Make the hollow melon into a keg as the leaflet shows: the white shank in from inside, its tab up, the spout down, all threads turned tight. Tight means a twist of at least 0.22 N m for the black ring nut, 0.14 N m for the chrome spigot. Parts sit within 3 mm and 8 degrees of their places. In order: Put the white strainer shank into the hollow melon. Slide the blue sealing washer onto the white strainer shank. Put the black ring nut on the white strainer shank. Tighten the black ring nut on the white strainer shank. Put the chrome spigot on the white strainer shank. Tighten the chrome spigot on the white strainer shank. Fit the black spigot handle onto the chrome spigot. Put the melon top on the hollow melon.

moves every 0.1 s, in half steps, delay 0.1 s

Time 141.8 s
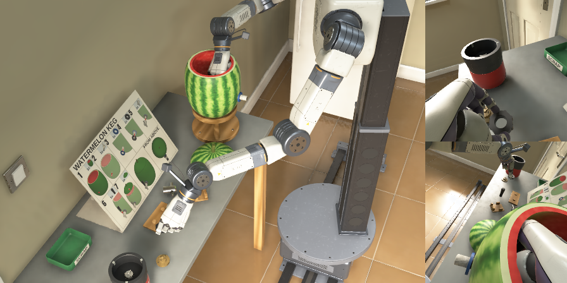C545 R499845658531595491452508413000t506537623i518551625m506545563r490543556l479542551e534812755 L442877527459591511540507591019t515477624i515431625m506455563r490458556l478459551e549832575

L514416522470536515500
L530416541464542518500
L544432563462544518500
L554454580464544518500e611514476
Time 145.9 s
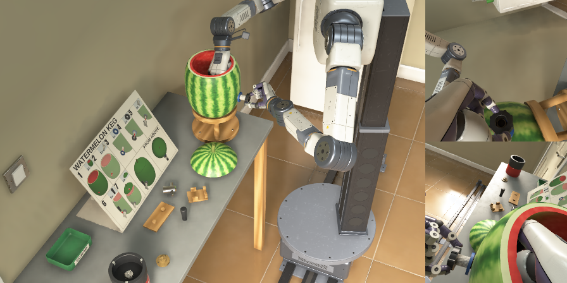C545 R499845658531595491452508413000t506537623i518551625m506545563r490543556l479542551e534812755 L516854651418541540462514409019t517477624i515431625m506455563r490457556l478458551e574811537

L490500503
L490500503
L489500505
hold
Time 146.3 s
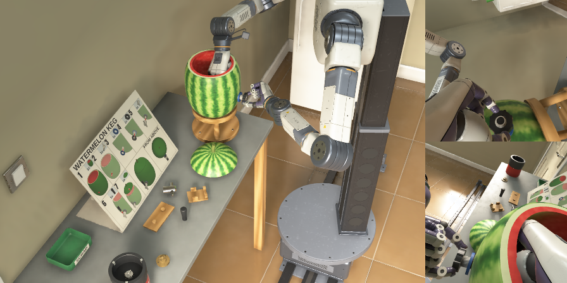C545 R499845658531595491452508413000t506537623i518551625m506545563r490543556l479542551e534812755 L514854652418541540462514409019t516476624i515430625m506455563r490457556l478458551e571811538

hold
hold
L500500502503500508500
L500502504508500517500t501485496i502516496
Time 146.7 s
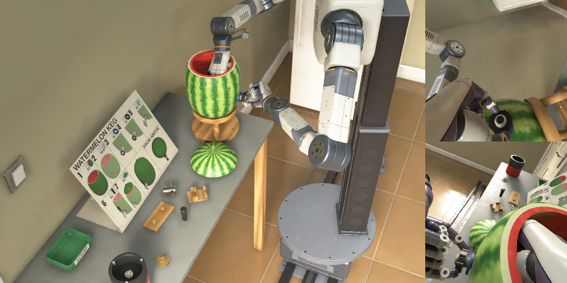C545 R499845658531595491452508413000t506537623i518551625m506545563r490543556l479542551e534812755 L513853653417539541462514409019t516476624i515430625m506455563r490457556l478458551e574813539

L502504504510498523500
L502506502509496525500t500485496i502515496
L502506502511496527500i502514496e636564599
L500508502513496530500
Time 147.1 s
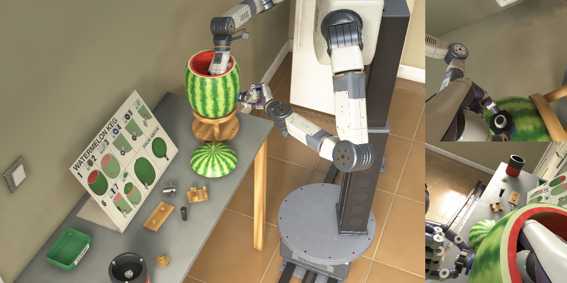C545 R499845658531595491452508413000t506537623i518551625m506545563r490543556l479542551e534812755 L513854653412523541461514409019t516477624i515431625m506455563r490457556l478458551e601827554

L500508500513494532500i502513497
L500506500509496525500
L500504500500498520500
L500504502469500523500
